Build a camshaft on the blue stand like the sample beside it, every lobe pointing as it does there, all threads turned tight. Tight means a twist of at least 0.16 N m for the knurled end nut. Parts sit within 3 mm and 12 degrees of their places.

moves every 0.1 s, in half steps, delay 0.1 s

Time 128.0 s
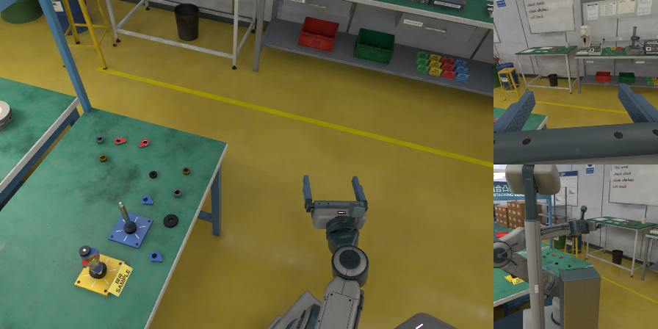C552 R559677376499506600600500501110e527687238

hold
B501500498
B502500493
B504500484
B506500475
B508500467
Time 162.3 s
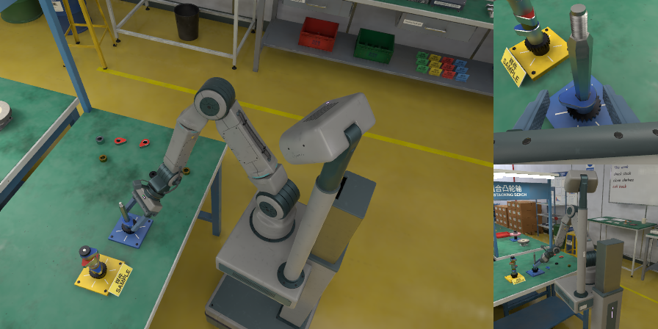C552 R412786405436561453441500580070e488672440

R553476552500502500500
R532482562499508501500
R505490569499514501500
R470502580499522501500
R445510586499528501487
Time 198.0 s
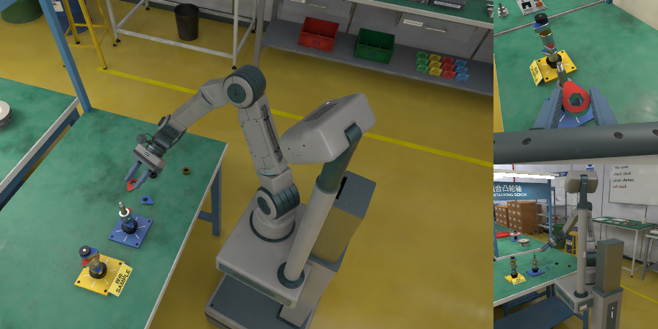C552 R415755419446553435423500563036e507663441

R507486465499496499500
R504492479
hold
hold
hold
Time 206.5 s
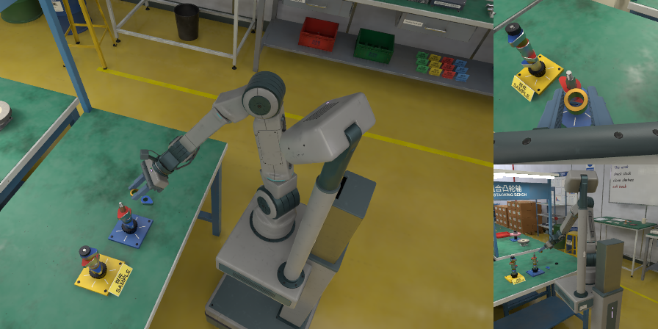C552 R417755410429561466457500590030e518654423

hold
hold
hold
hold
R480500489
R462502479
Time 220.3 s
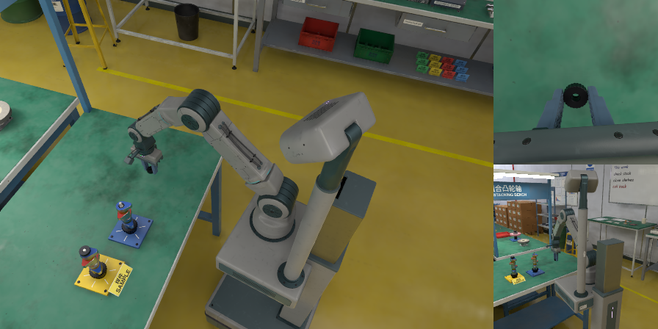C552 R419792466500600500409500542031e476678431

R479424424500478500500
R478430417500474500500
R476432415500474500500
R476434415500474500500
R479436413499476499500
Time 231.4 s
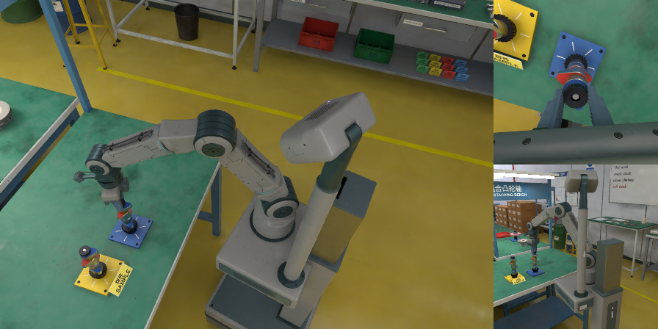C552 R409760405500600500485500599030e488665398

R500502500500494500500
R500502500500460500500
R501500501500424500500
R501500501500402500500
R500500500499394501500
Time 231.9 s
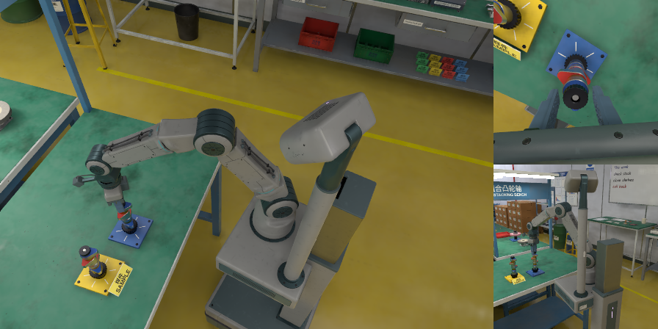C552 R409760405500600500452500588043e488665401

R500500500497390500500
R500500500499390499500
R500500500500392500500
R500500500499392501500
R501498501499390501500
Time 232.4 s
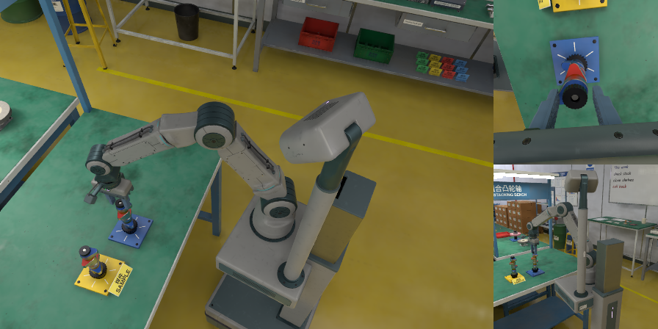C552 R409760405500600500401500511043e488665406

R500500500499390501500
R501500499500390500500
R500500500499390499500
R500498500499390499500
R500500500499392501500
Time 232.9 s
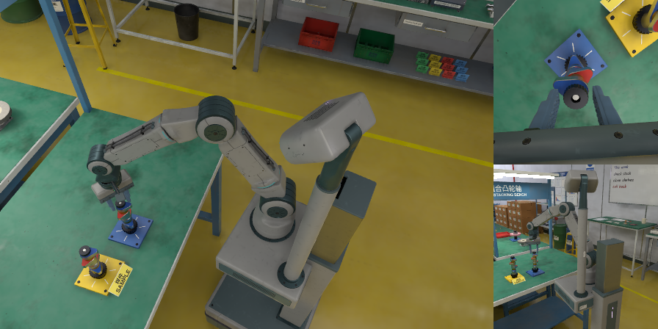C552 R409760405500600500435500424043e488665412

R501500499499392501500
R501500501499390501500
R499500501499390501500
R500500500500392500500
R500498500500392500500
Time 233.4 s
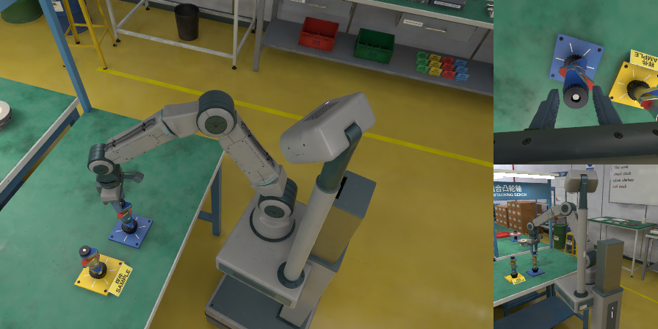C552 R409760405500600500526500404043e488666418

R500498500499390501500
R500500500499390501500
R501500501499390501500
R500500500500390500500
R500500500499392501500
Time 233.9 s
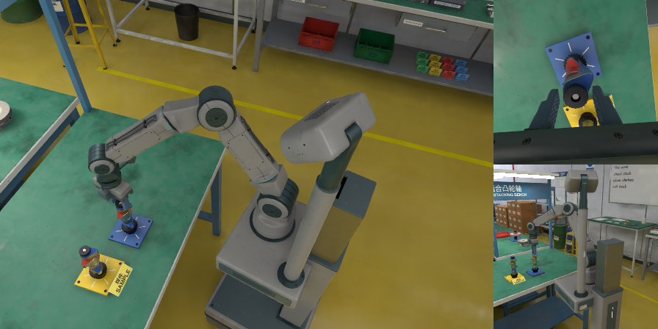C552 R409760405500600500595500467043e487667425

R500500500499396501500
R501500501499406501500
R500498500500440500500
R500500500500476500500
hold
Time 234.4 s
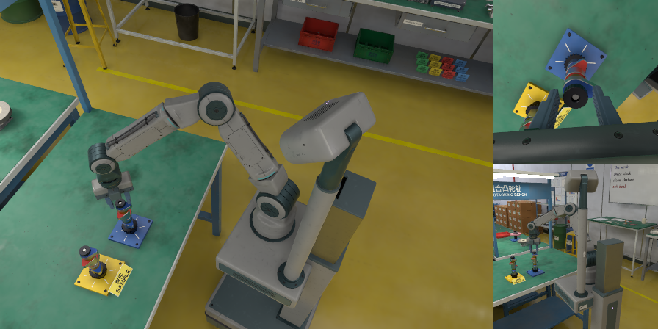C552 R409760405500600500592500540043e486669430

R500500500500500500460
R500500500500502500460
R500500500500502500469
hold
R500500500500506500500
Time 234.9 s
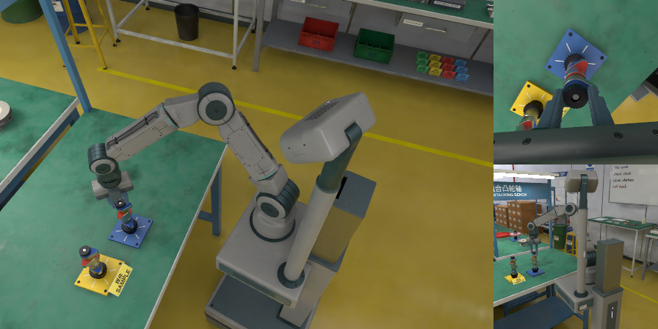C552 R409760405500600500592500539031e486669429

R500500500500538500500
R500500500500574500500
R500500500501598499500
R500500500501608499500
R500500500501610499500
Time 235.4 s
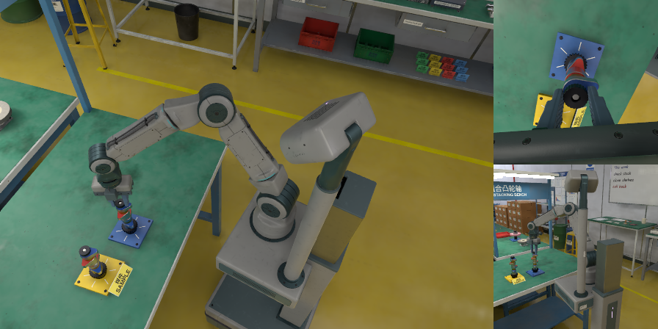C552 R409760405500600500599500487031e487667424

R500500500501610499500e501496479
R500500500500610497500
R500500500500610497500
R500500500501610499500
R500500500501610499500
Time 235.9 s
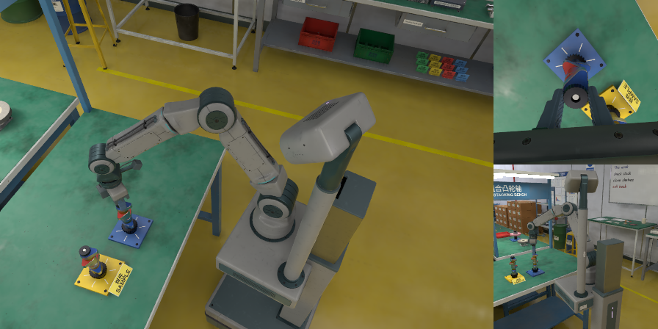C552 R409760405500600500545500411031e488666418

R500500500501610499500
R500500500501608499500
R500500500501608499500
R499500501501610499500
R499500501501610499500
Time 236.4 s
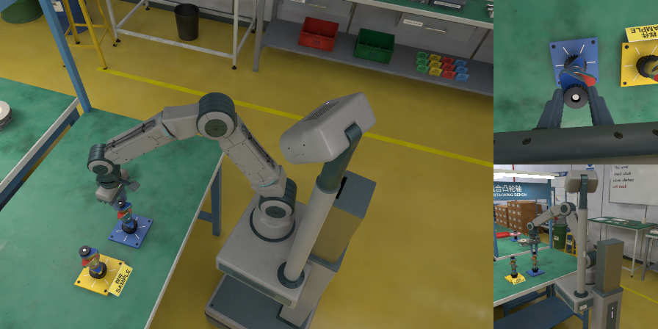C552 R409760405500600500452500413031e488665412

R499500501501610499500
R499500501503610500500
R499500501503610500500
R499500501501610499500
R499500501501610499500
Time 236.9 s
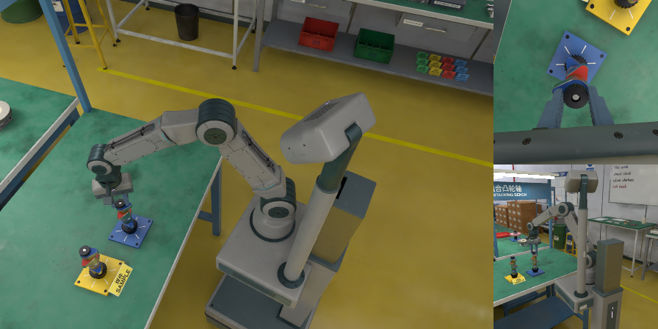C552 R409760405499600500400499491031e488665406

R499500501501610499500
R499500501501610499500
R499500501501608499500
R500500500501608499500
R500500500501606499500
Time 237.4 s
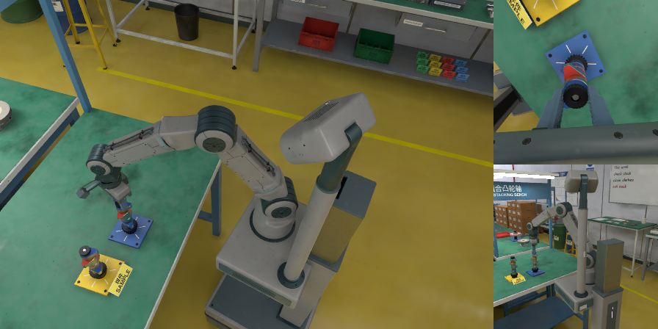C552 R409760405500600500436500577031e488665400

R501500501501596499500e498502487
R501500501501560499500
R500500503500524500500
hold
hold
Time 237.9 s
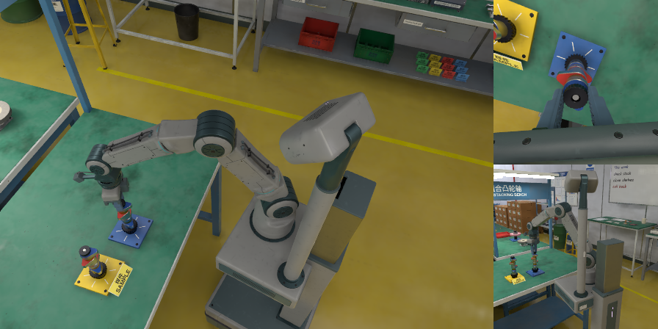C552 R409760405500600499487500599031e488665398

R500500500500500500512
R500502500500492500500
R500502500500460500500
R500502500500424500500
R501500501500402500500
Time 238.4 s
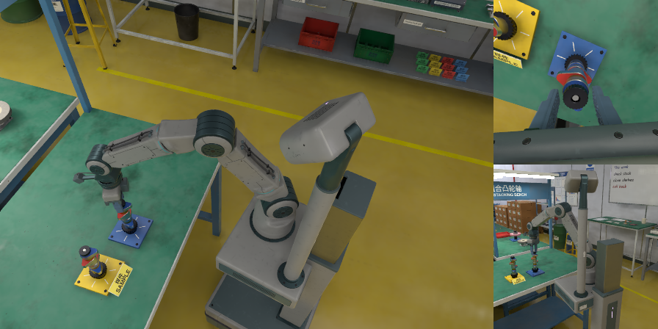C552 R409761405500600500469500595043e488665400

R501500501500394500500
R500500500499392501500
R500500500497390500500
R500498500497390500500
R500498500500390500500
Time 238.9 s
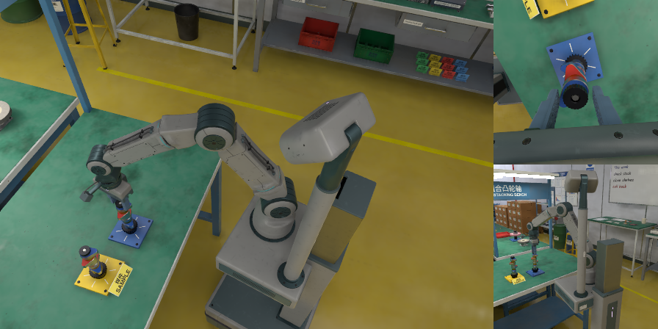C552 R409761405500600500405500531043e488665405

R500500500499390501500
R500500500499390501500
R500500500499392501500
R501500499500392500500
R500500500500390500500
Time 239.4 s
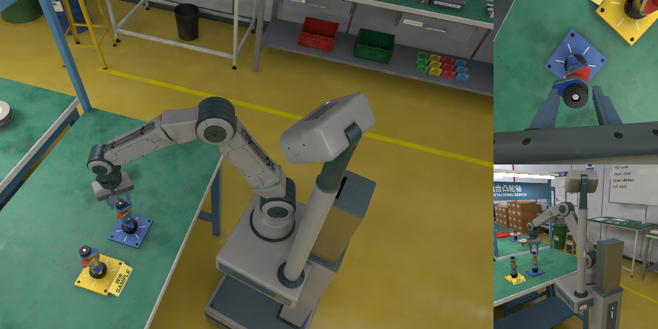C552 R409761405499600500421499439043e488665411

R499500501500390500500
R500500500497392500500
R501500499497392500500
R501498501499390501500
R500498500499390501500
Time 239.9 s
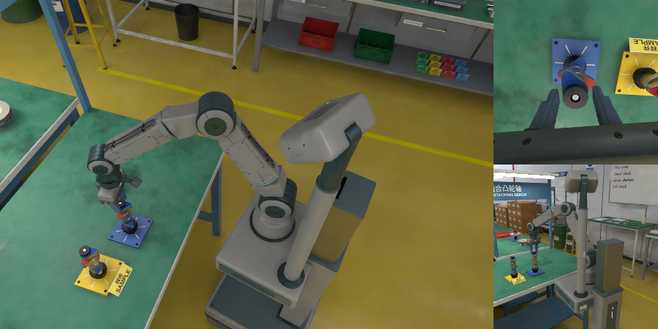C552 R409761405500600499506499400043e488666417

R500500500500390500500
R500500500500392500500
R500500500499392501500
R500500500499390501500
R501500501499390501500
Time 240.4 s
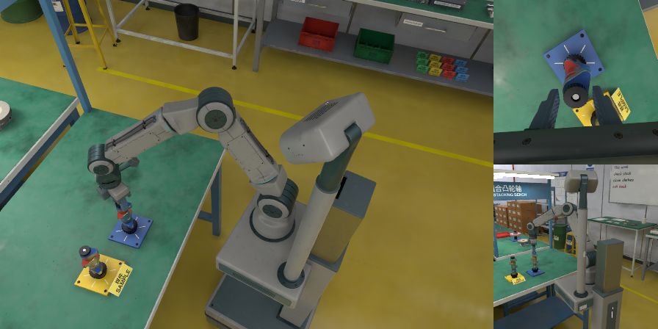C552 R409761405500600500586500449043e487667423

R500500500499392501500
R500498500499396501500
R500498500499406501500
R500500500499440501500
R500502500500476500500
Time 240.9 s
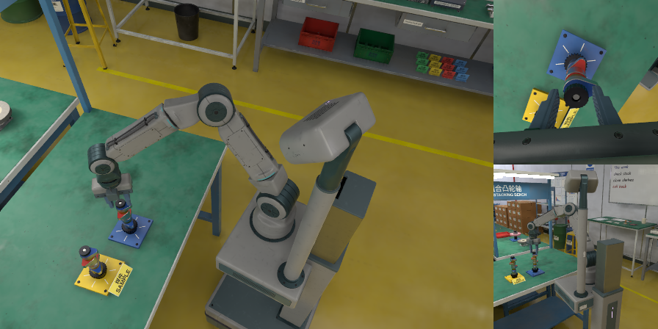C552 R409760405500600500594500535043e486669429

R500500500
R500498500500500500460
R501498501500500500460
R500500500500500500469
hold
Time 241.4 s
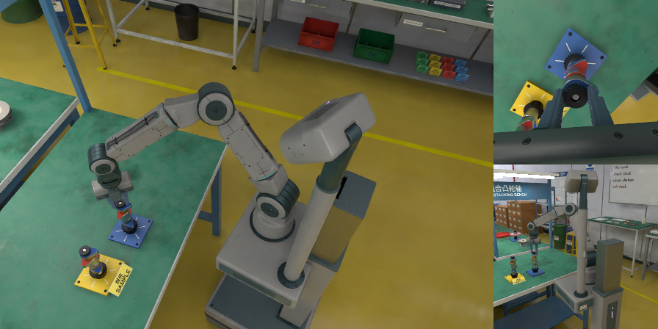C552 R409761405500600500592500539030e486669430

R500500500500508500500
R500500500500540500500
R500500500500576500500
R500500500501598499500
R500500500501606499500
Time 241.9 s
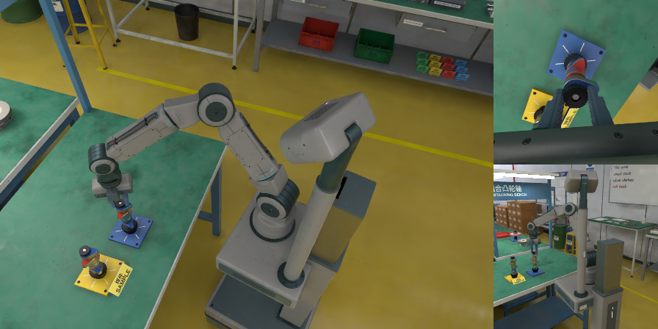C552 R409761405500600499600500504030e487668426

R500500500501608499500
R500500500501610499500
R500502500501610499500e498498479
R500502500501610496500
R500502500500608497500
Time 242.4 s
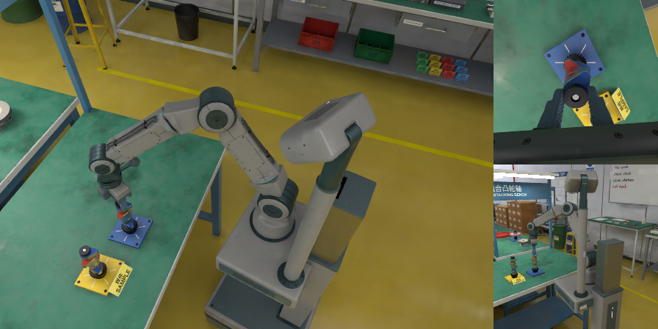C552 R409761405499600500561500420030e488666419

R500502500500608497500
R500502500501610499500
R500502500501610499500
R500502500501610499500
R500502500501610499500
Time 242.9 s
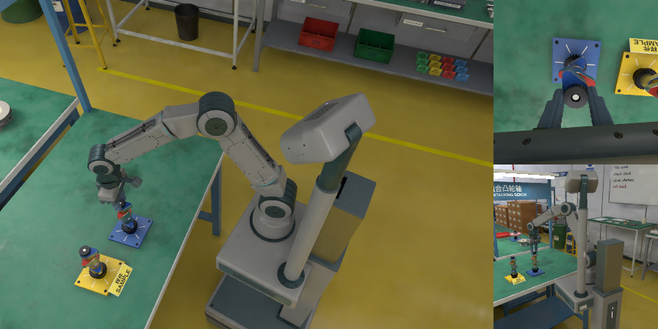C552 R409760405499600500469500405030e488665413

R500502500501610499500
R500502500501608499500
R500502500501608499500
R500500500501610499500
R500500500500610497500
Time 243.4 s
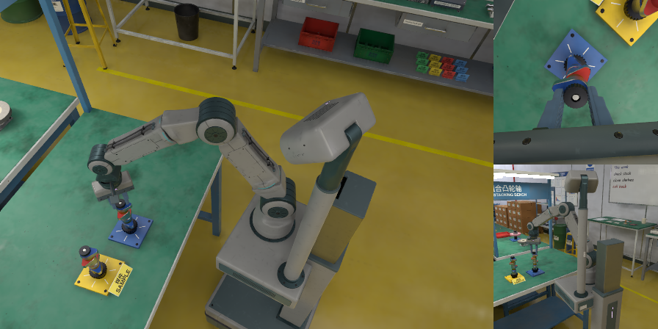C552 R409761405499600500404499472030e488665407

R500500500500610497500
R500500500501610496500
R500500500503610497500
R500500500501608499500
R500500500500608500500
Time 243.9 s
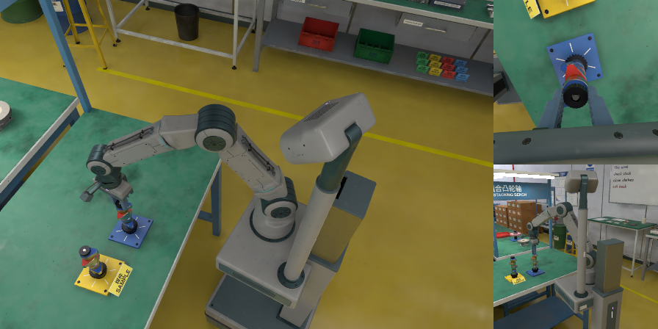C552 R409761405500600500423500564030e488665401

R499500501501606499500
R499500501501596499500
R499500501500560500500
Re500498503
R499500501500504500500
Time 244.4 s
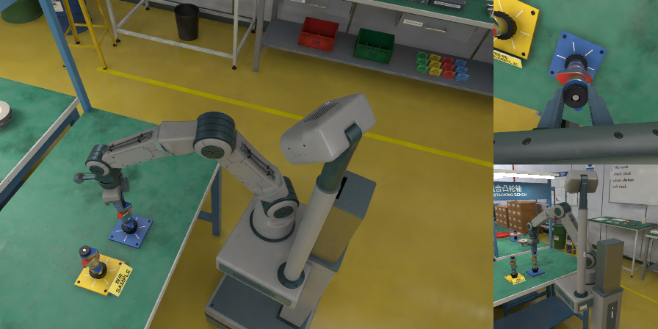C552 R409761405500600500486500599030e488666397

hold
hold
R500502500500498500513
R500502500500492500500
R500502500500460500500
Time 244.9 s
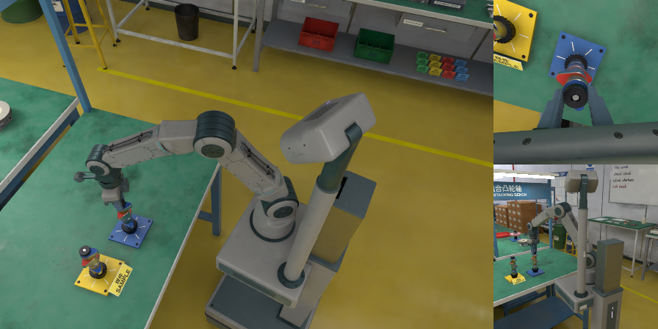C552 R409761405500600500486500599043e488665398

R500500503500424500500
R501500501499400501500
R500500500499394501500
R500500500500392500500
R500500500500390500500
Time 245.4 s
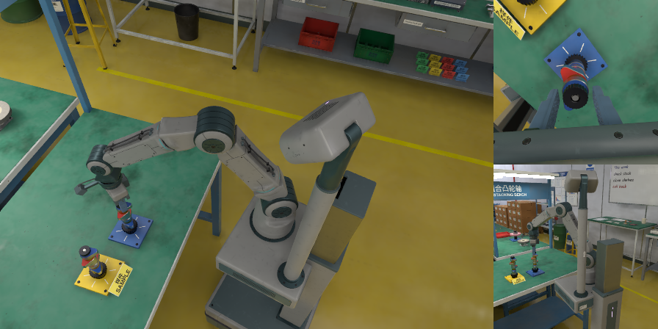C552 R409761405500600500424500565043e488665403

R500500500497390500500
R500500500497390500500
R500498500499392501500
R500500500500392500500
R500500500500390500500
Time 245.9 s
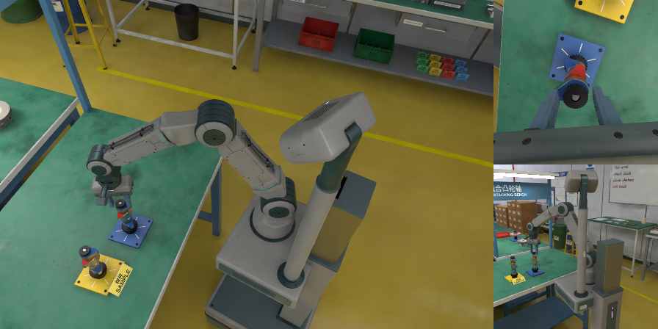C552 R409761405499600500404499473043e488665408

R500500500499390499500
R500500500497390500500
R500500500499392501500
R501500501499392501500
R501500501499390501500
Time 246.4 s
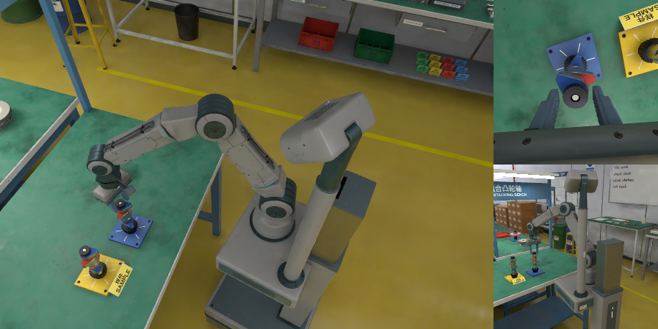C552 R409761405500600500468500405043e488665414

R500500500499390501500
R500498500500390500500
R500498500500392500500
R500500500499392501500
R500500500499390501500
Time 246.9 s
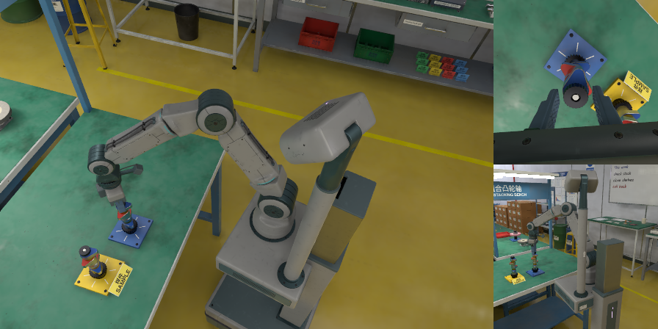C552 R409761405500600500560500420043e487667420

R500500500499390501500
R500500500499390501500
R500500500499392501500
R501500499499396501500
R501498499500406500500
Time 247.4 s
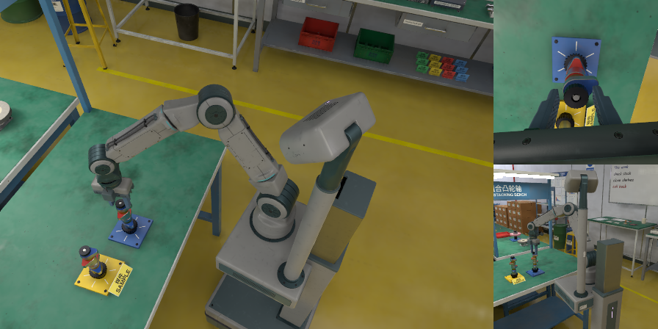C552 R409761405500600500600500495043e487668426

R501498501500440500500e497510523
R499500501500476500500
hold
R500500500500500500460
R501500499500500500460
